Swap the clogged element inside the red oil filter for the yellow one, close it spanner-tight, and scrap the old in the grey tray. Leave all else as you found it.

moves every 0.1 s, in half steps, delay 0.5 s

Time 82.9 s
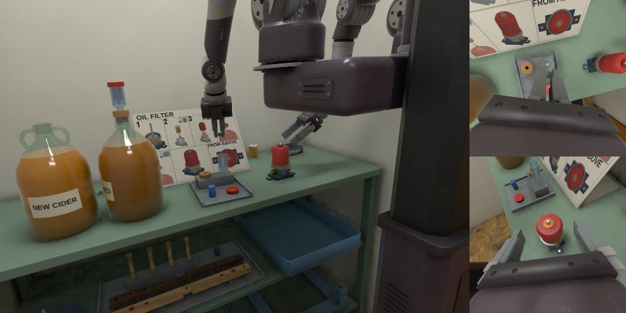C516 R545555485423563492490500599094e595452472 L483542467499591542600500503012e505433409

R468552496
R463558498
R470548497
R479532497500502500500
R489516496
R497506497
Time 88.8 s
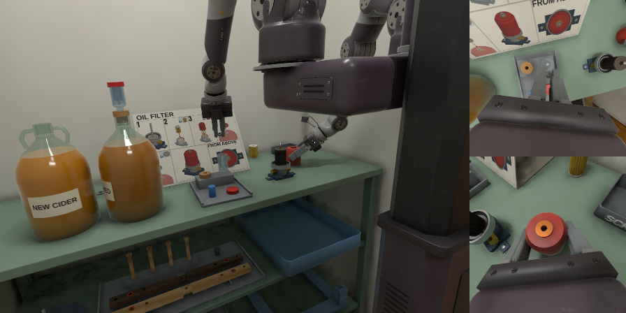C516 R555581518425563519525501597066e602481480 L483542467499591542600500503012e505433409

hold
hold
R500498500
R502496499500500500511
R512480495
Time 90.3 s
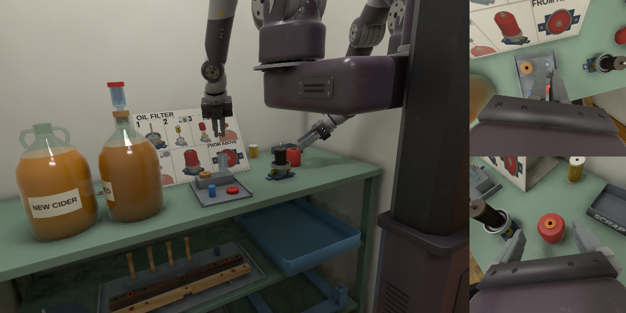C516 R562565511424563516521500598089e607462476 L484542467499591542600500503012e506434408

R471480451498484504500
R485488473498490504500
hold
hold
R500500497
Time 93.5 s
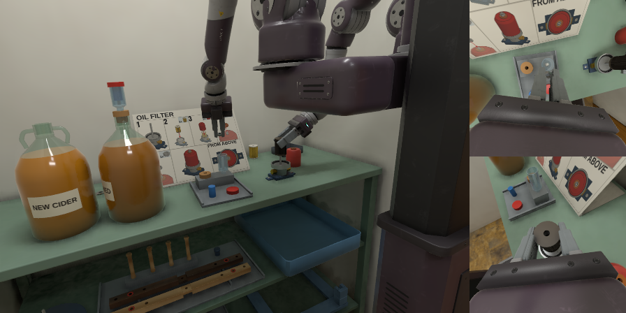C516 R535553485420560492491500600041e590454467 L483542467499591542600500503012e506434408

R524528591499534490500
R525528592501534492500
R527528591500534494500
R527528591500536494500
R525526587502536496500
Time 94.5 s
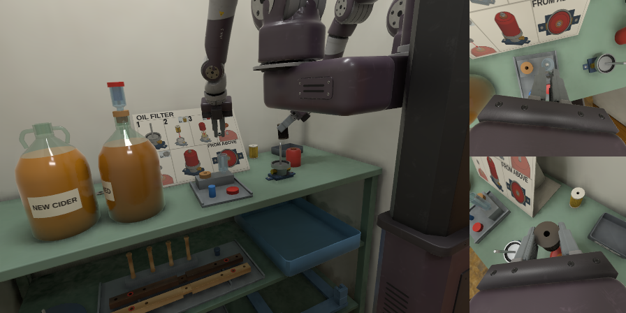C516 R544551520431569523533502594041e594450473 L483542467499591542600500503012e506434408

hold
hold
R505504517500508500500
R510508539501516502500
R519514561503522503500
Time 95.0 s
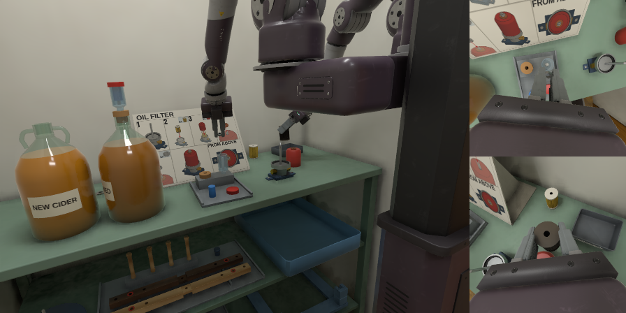C516 R548555532436569535548499588041e594456476 L483542467499591542600500503012e506434408

R525518577505528503500
R530522586507534505500
R531524590507536508500
R528528587507534508500
R526534578507530508500
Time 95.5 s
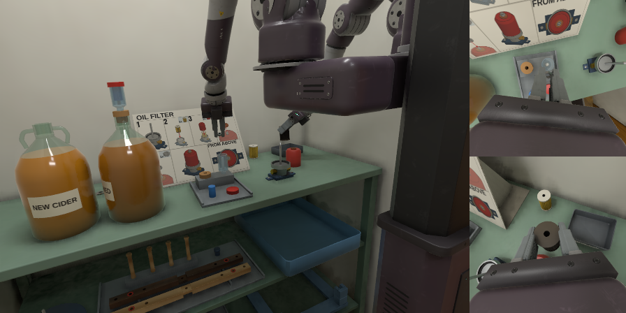C516 R549556537439568540554499584041e594458477 L483542467499591542600500503012e506434408

R519546552507520505500
R513554524505510503500
R505554506
R502546499
R502534496
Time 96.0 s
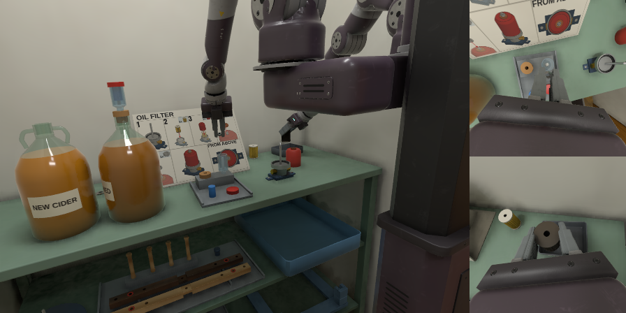C516 R557564562450562560577500564041e595476483 L483542467499591542600500503012e506434408

R503522497
R503510497500502500500
R502502499
hold
hold
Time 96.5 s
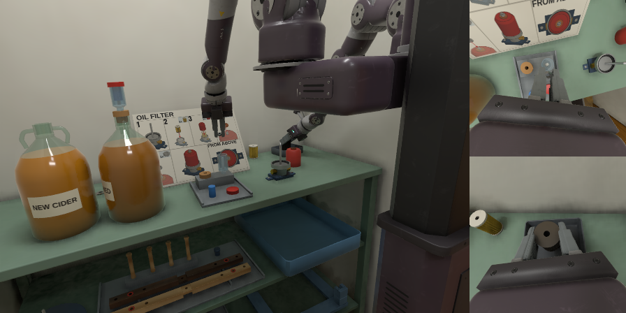C516 R558577566452560564580500560041e596491483 L483542467499591542600500503012e506434408

R500498497500500500513
hold
hold
hold
R500494497500500500511
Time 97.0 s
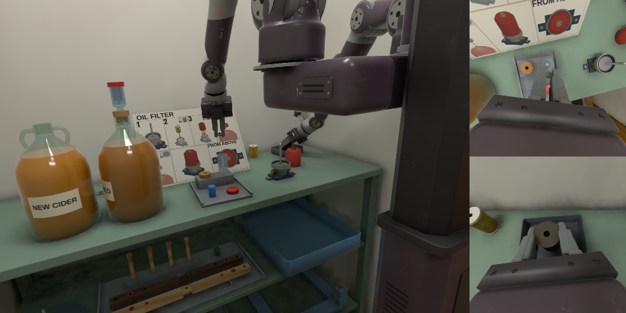C516 R558579566452560564580500560041e596493483 L483542467499591542600500503012e506434408

R506480489
R514464480
R520444472
R518432463500498500500
R490438458500492500500
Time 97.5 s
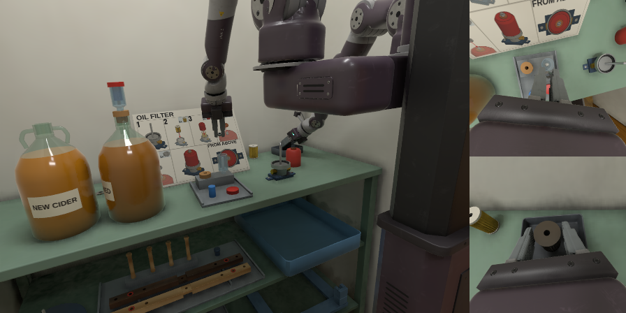C516 R558579566452560564580500560064e596493483 L483542467499591542600500503012e506434408

R455456457499486498507
R422480465499482498500
R404500472499482498500
R397510476500480500500
R400510476498480501500
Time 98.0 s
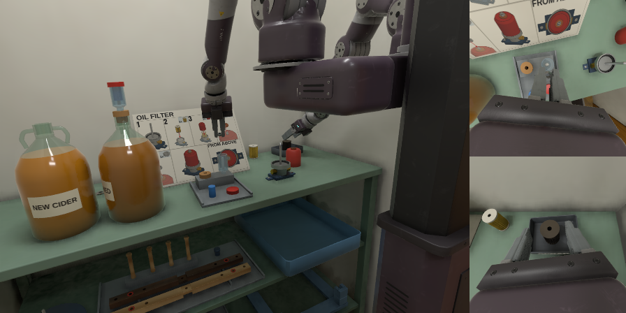C516 R561565558451560563579500561065e597477478 L483542467499591542600500503012e506434408

R405508477498480501500
R414506477501482502500
R433504481501486502500
R454502487501492502500
R478500493501496502500
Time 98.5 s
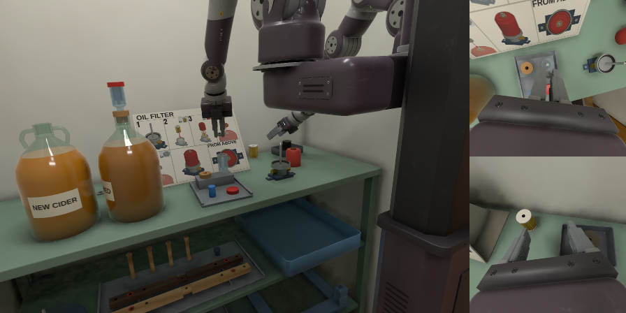C516 R537565551442561554568500573072e587477478 L483542467499591542600500503012e506434408

hold
R500498497
hold
R499500498
R494516508
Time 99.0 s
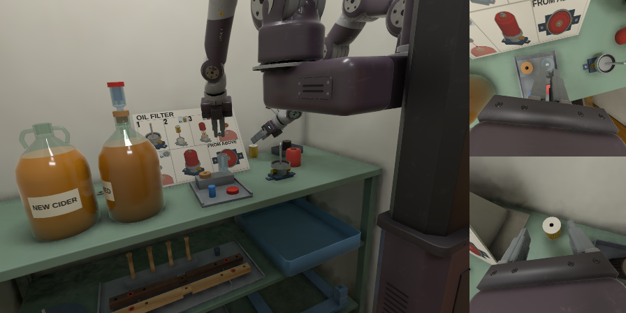C516 R521567548436560548560500580072e579481477 L483542467499591542600500503012e506434408

R487534519
R483550529
R479556531
R483548523
R488532513
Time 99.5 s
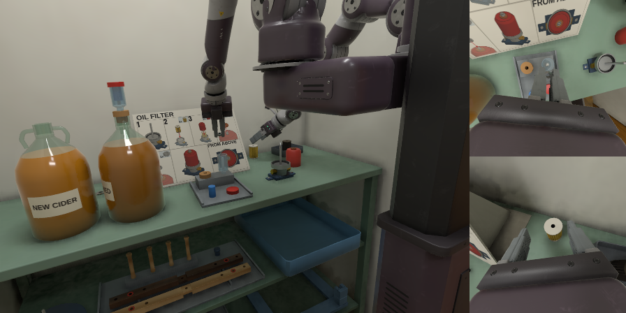C516 R521567548436560548560500580072e579481477 L483542467499591542600500503012e506434408

R494516508
hold
R500498500
hold
hold
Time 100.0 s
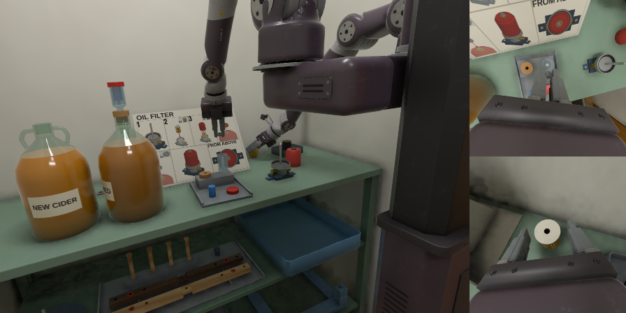C516 R516580555436561547560500580072e577497481 L483542468499591542600500503012e506434408

R503498497500500500467
hold
hold
hold
hold
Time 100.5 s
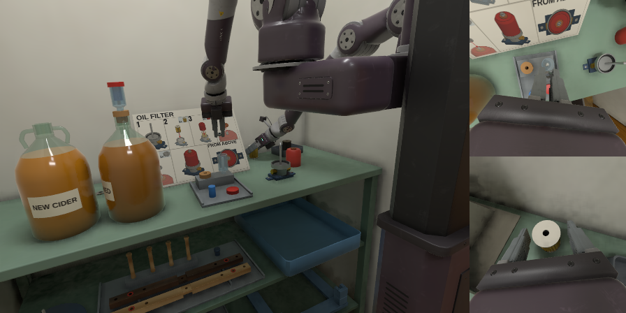C516 R515582556436560548560500580072e576502481 L483542467499591542600500503012e506434408

R502498499500500500493
hold
hold
R502476496
R502452493500498500500
R506430476500492497500
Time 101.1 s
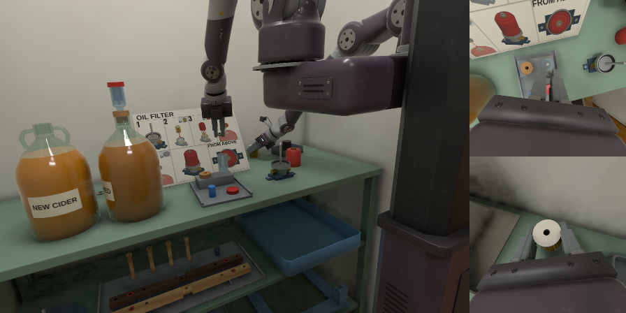C516 R515582556436560548560500580045e577502481 L483542467499591542600500503012e506434408

R514424453499486496500
R520430426496480495500
R525446407495472494500
R527456397496468495500
R528458396496468495500
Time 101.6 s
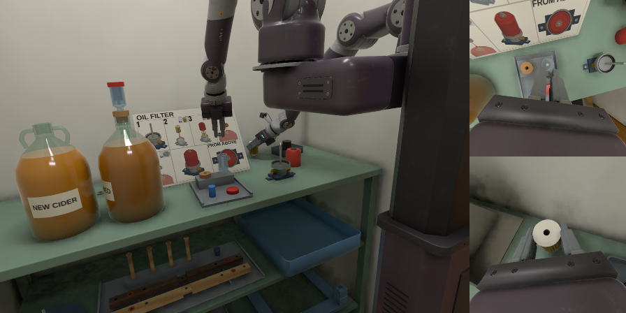C516 R515576555436560547559500581045e576496481 L483542467499591542600500503012e506434408

R528460396496466498500
R528458396497466500500
R530458394497466500504
R528458393497466503500e518442484 Le502500499
R527458394498466504500
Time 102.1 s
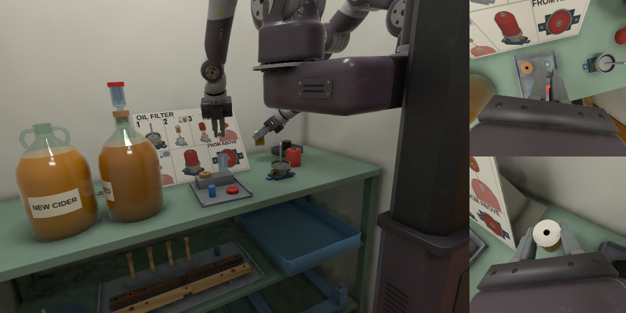C516 R521561534430564533542499591045e580470478 L483542467499591542600500503012e506434408

R528458396500468506500
R528464398498468507500
R525470407498470507500
R519492433498478507500
R510514462498488504500
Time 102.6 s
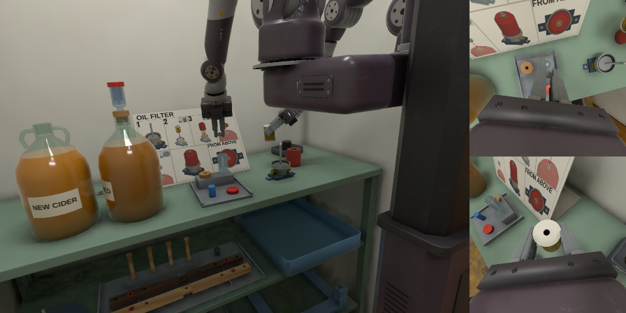C516 R529550507424564511514500599045e586453471 L483542467499591542600500502012e506434408

R504516483
hold
hold
hold
hold
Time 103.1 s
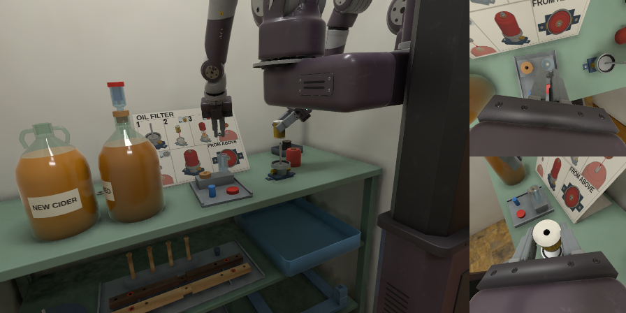C516 R535545485421560493491500600045e590446467 L483542467499591542600500503012e506434408

R502504499
R502508499
R502510499
R502510499
R503510497
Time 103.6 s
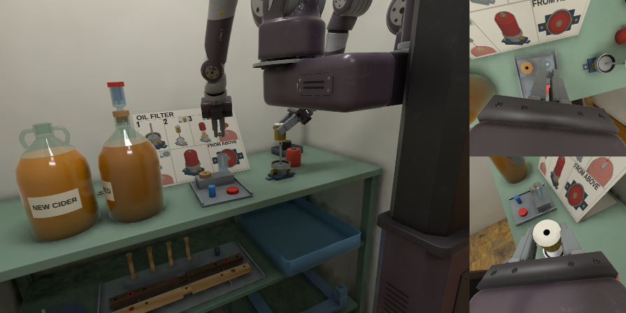C516 R535546484421560492490500600045e590446467 L483542467499591542600500503012e506434408

R502508499
hold
hold
hold
R502518496
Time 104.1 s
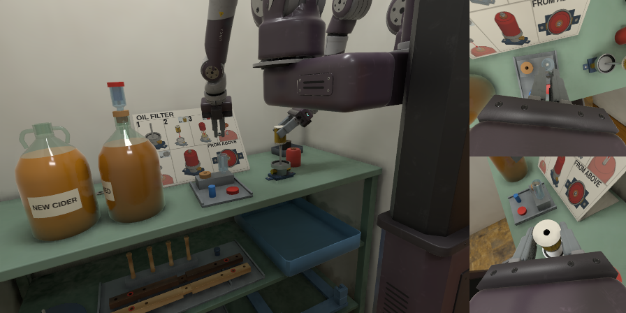C516 R535549484421560492490500600045e590449467 L483542467499591542600500503012e506434408

R502538496
R502552499
R501556502
R503556500
R502552499
R503540497
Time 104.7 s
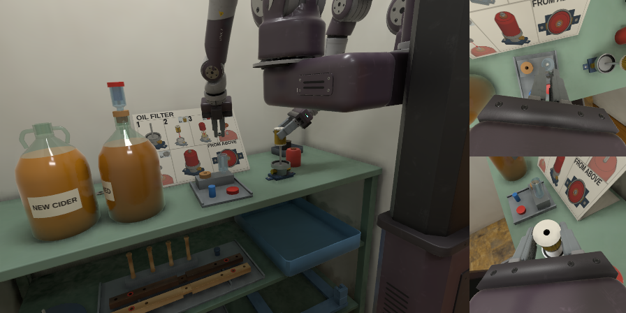C516 R535551484421560492490500600045e590451468 L483542467499591542600500503012e506434408

R503524497
R502510499
hold
hold
R500500500500500500513
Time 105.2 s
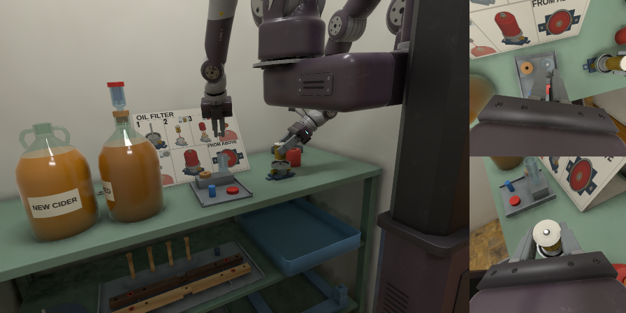C516 R535567484421560492490501599045e588466471 L483542467499591542600500503012e506434408

hold
R502498499
hold
R503494497500500500511
R513480499
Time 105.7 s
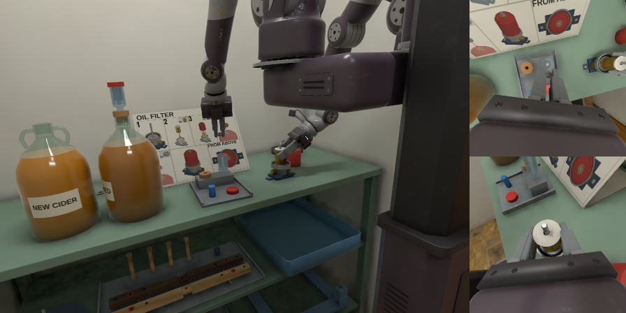C516 R535569484421560492490500600048e588468471 L483542467499591542600500503012e506434408

R525460502
R539440505
R550432512500502500500
R560454535499510498500e547460493
R563486559499518496525
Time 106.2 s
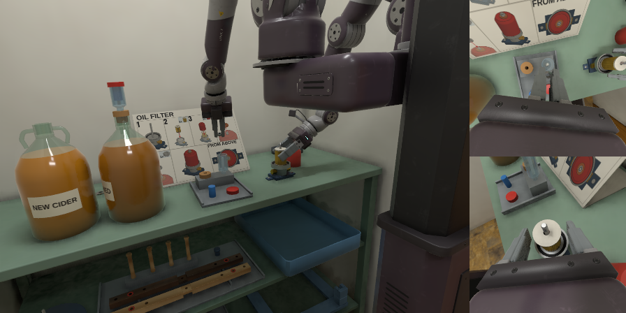C516 R535569484421560492490501600069e589468471 L483542467499591542600500503012e506434408

R560516578499524496500
R556534589500528497500
R554542589500530497500
R551540580502528499500
R540530561502522499500
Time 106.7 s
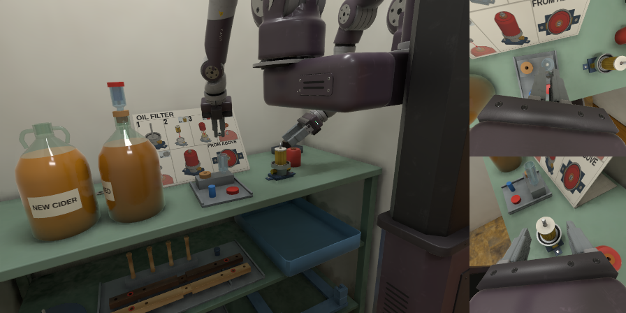C516 R548556490421561496496500600070e600455471 L483542467499591542600500503012e506434408

R528520542502516499500
R514510522502510499500
hold
hold
hold
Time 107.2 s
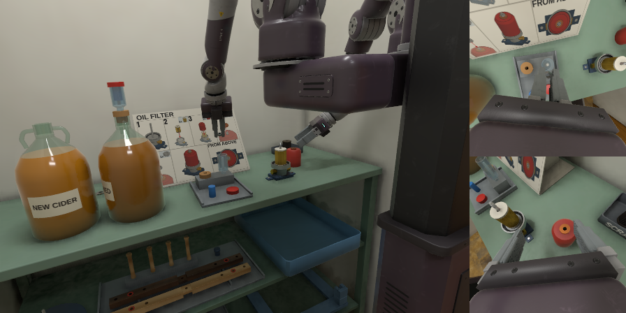C516 R561564510423562513517501598094e607464476 L483542468499591542600500503012e506434408

R490516501
R477536504
R467552508
R463556509
R470548508
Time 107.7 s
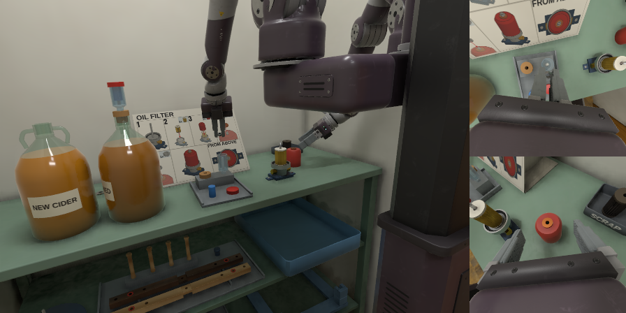C516 R565567516424563519525500597094e609467477 L483542467499591542600500503012e506434408

R479534503
R489516502
R497504500
R500500500
hold
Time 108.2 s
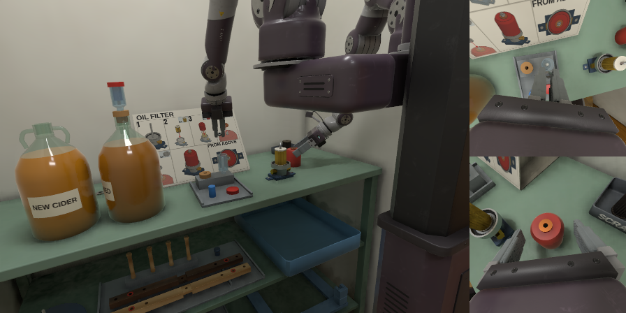C516 R557579518424563518524501597094e604480479 L483542467499591542600500503012e506434408

hold
R500498497502500499465
hold
hold
hold
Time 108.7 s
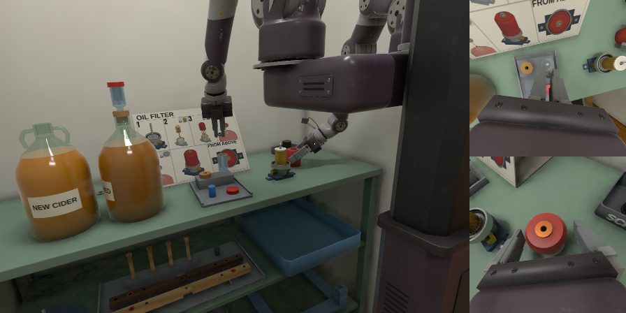C516 R555582518424563519525500597094e602483479 L483542467499591542600500503012e506434408

hold
R500498500498500501491
hold
R500498497500500500500
hold
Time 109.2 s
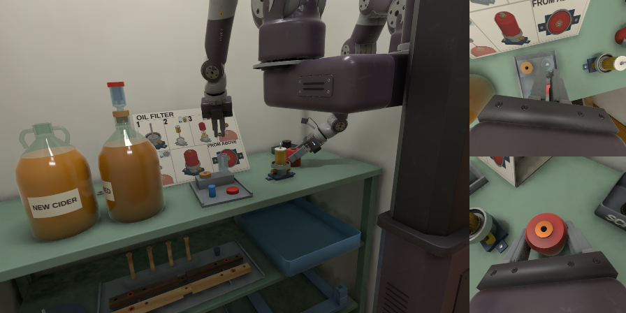C516 R555582518425563519525500597066e602482479 L483542467499591542600500503012e506434408

hold
R502478499
R502456499
R499442498
R497438497
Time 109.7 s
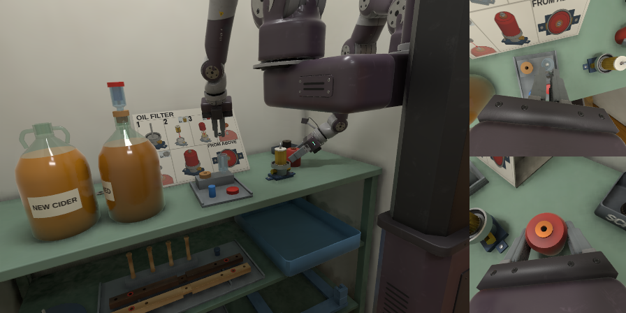C516 R555582518425563519525500597066e602483479 L483542467499591542600500503012e506434408

R499436498
R500436497
R500436497
R500436500
R499436498
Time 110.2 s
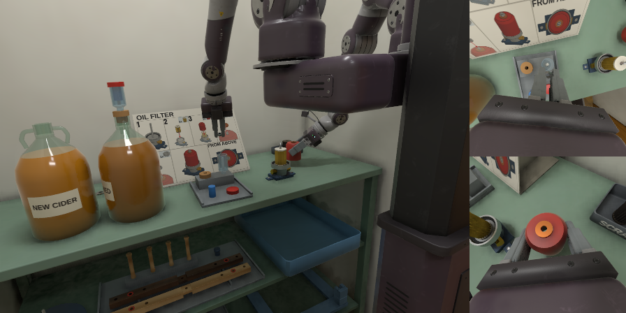C516 R555572518425563520525500597066e602472478 L483542467499591542600500503012e506434408

R499436498
R495438491500498500500
R490442482500494500500
R478460463500488500500
R467480444500482500500
